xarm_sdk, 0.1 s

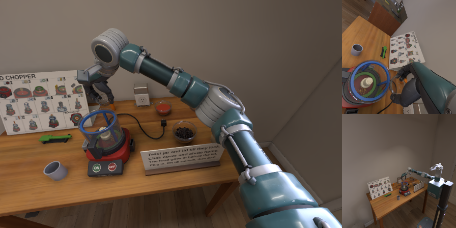R 579 177 261, 14 -3 -99, 43 90 3, 41, tips 15 15 124, 24 71 125, 6 72 126, -10 43 56, -22 42 51. Base. Camera 138 -14 554, 74 -11 -67, -15 -99 0
arm.set_servo_cartesian([579.1, 176.7, 261.0, 178.1, 7.8, 154.3])
arm.set_gripper_position(364)
arm.move_thumb(15.1, 15.1, 124.3)
arm.move_index(23.8, 71.0, 125.3)
arm.move_middle(5.7, 71.5, 125.5)
arm.move_ring(-10.1, 43.1, 55.8)
arm.move_little(-21.9, 41.7, 51.0)
base.move(0.0, 0.0, 0.0)

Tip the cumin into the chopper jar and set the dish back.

arm.set_servo_cartesian([581.6, 184.8, 264.1, 179.3, 1.2, 154.4])
arm.set_gripper_position(228)
arm.move_thumb(16.1, 33.1, 121.3)
arm.move_index(22.6, 62.0, 123.3)
arm.move_middle(6.0, 63.2, 122.7)
arm.move_ring(-10.2, 43.3, 55.6)
arm.move_little(-21.2, 40.9, 51.2)
base.move(0.0, 0.2, 0.0)
